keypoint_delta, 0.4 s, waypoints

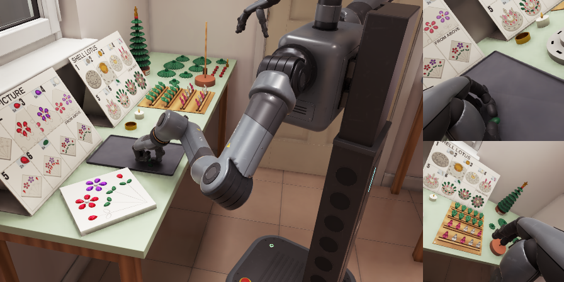R 170 359 1470, 0 100 -1, -83 0 55, 96, tips 17 -13 122, 29 106 123, 6 107 125, -18 107 121. L -186 694 1044, 3 99 15, 92 3 -38, 0, tips 17 -34 106, 25 -57 109, 6 -44 71, -13 -41 62. Camera 1455, 1 50 86, 100 -3 0

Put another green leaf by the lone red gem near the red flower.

R499500500500500501500500501t500500500 L502501499502499499502499499t500499501i500504500m500500500r500500500
